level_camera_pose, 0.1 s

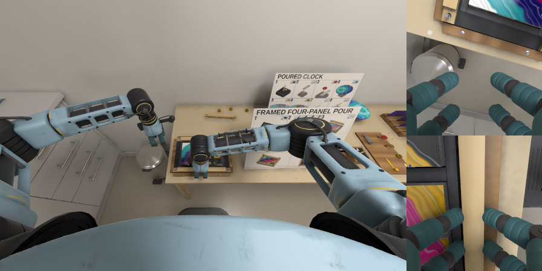R -9 620 207, 0 100 0, -1 0 -100, 14, tips 19 -16 130, 19 15 130, -19 15 130, -19 -16 130. L -198 526 317, 0 100 0, 28 0 -96, 29, tips 18 23 131, 19 -23 131, -19 -22 131, -19 23 131. Base. Head 0 57. Camera 647, 0 84 54, 100 0 0
R498655302500600500499500400014t500500500i500500500m500500500r500500500 L451631329500600500528500404029t500500500i500500500m500500500r500500500 B500500500 E500500

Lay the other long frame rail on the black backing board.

R498655302500600500499500400016t500498500i500502500m500502500r500498500 L451631329500600499546499411029 E501500
